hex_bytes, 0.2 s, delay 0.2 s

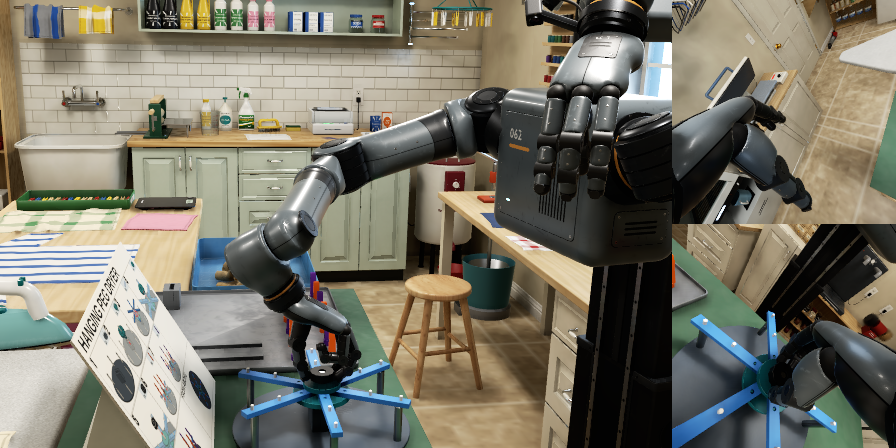R -13 507 1080, 0 100 -2, 97 0 23, 33, tips 17 22 124, 26 71 125, 6 72 125, -13 40 67. L 228 125 719, 1 100 0, 47 0 88, 96, tips 17 13 122, 29 -106 123, 6 -107 125, -18 -107 121. Base. Camera 605, 0 24 97, 100 -2 0

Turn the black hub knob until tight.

806805803816809CACD9180885A7ED7F97D28008007D47F68008007EF800800800800800800000800800800800800800800800800800800800800800800
